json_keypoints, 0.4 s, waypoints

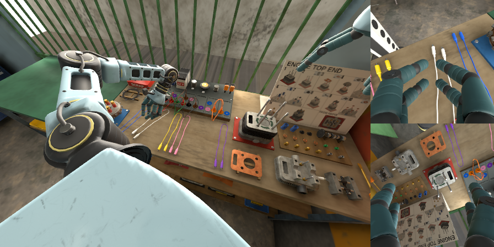R 548 -25 1228, 0 0 -100, 0 100 0, 112, tips 19 -66 131, 19 66 131, -19 66 131, -19 -66 131. L 278 459 919, -70 3 -71, 4 100 0, 11, tips 19 13 131, 19 -14 131, -19 -13 131, -19 14 131. Base. Head 43 54. Camera 108 52 1400, 43 40 -81, 68 -74 0
{"right": {"points": [548.0, -24.4, 1347.9, 547.7, -90.5, 1228.0, 547.7, 41.2, 1227.8], "thumb": [18.6, -65.9, 131.2], "index": [18.6, 65.7, 131.2], "middle": [-18.6, 65.7, 131.2], "ring": [-18.6, -65.7, 131.2]}, "left": {"points": [362.6, 454.4, 1004.3, 279.2, 473.7, 918.8, 277.8, 443.3, 918.7], "thumb": [18.6, 13.0, 131.4], "index": [18.6, -13.7, 131.1], "middle": [-18.6, -13.5, 130.8], "ring": [-18.6, 13.6, 130.6]}, "base": [0.0, 0.0, 0.000], "head": [0.744, 0.938]}

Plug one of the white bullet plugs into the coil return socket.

{"right": {"points": [547.8, -24.4, 1348.0, 547.5, -90.6, 1228.1, 547.5, 41.1, 1227.8]}, "left": {"points": [303.0, 442.0, 966.2, 208.0, 474.4, 898.7, 202.6, 444.3, 898.8], "thumb": [18.6, 13.1, 131.3], "index": [18.6, -13.8, 131.1], "middle": [-18.6, -13.5, 130.7], "ring": [-18.6, 14.3, 130.6]}, "base": [0.0, -0.1, 0.000]}
